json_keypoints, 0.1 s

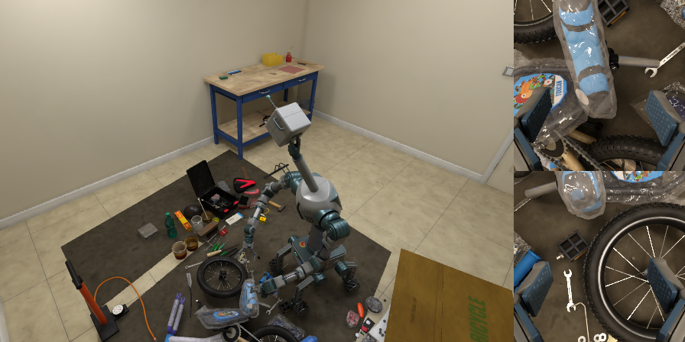R 479 -179 265, 35 56 -75, 92 -35 17, 96. L 497 86 273, 12 -41 -90, -89 36 -28, 96. Base. Camera 921 969 1966, -33 -74 -59, -92 40 2
{"right": {"points": [437.0, -246.0, 355.7, 425.8, -158.8, 255.5, 532.5, -199.8, 275.0]}, "left": {"points": [481.9, 134.9, 381.5, 445.1, 106.6, 256.6, 548.1, 64.6, 289.6]}, "base": [0.0, 0.0, 0.000]}

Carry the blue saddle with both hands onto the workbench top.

{"right": {"points": [444.5, -218.6, 344.9, 429.6, -129.9, 246.6, 539.0, -157.5, 273.5]}, "left": {"points": [484.2, 147.5, 372.4, 449.5, 108.8, 249.7, 556.9, 80.5, 283.1]}, "base": [0.0, -0.1, 0.000]}
